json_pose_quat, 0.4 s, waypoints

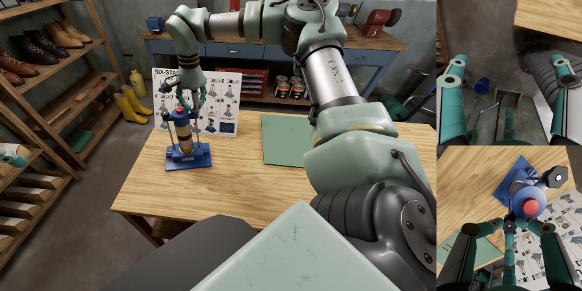R 558 -268 269, 0 0 -100, 96 -29 0, 24, tips 0 -20 147, 18 10 147, -17 10 147. L 438 216 395, 0 0 -100, 0 -100 0, 142, tips 0 82 147, 71 -41 147, -71 -41 147. Base. Head -35 48. Camera 91 -45 641, 55 -38 -74, -57 -82 0
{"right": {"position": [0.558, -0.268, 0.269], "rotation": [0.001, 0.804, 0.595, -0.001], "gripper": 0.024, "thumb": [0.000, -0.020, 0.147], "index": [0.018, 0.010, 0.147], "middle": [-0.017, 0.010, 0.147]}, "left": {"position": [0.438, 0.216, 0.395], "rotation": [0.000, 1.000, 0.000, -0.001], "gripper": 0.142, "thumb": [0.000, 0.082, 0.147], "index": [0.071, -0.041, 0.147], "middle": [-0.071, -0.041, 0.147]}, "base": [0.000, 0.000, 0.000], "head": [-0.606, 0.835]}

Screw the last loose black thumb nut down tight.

{"right": {"position": [0.558, -0.268, 0.267], "rotation": [0.001, 0.908, 0.419, -0.001], "gripper": 0.007, "thumb": [0.000, -0.011, 0.144], "index": [0.010, 0.005, 0.143], "middle": [-0.009, 0.005, 0.143]}, "left": {"position": [0.438, 0.215, 0.395]}, "base": [0.000, 0.000, 0.001], "head": [-0.601, 0.834]}
